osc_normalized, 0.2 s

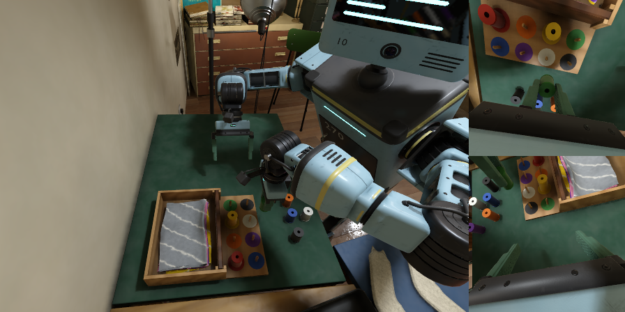R 491 -128 101, 20 53 -83, 93 -36 0, 110. L 484 75 99, 0 0 -100, -37 -93 0, 29. Base. Camera 760 344 643, -36 -61 -70, -89 45 6

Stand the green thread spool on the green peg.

[0.000, 0.000, 0.000, 0.000, 0.000, 0.000, -1.00, 0.119, -0.136, -0.001, 0.000, 0.000, 0.000, 0.97, 0.000, 0.000, 0.000]
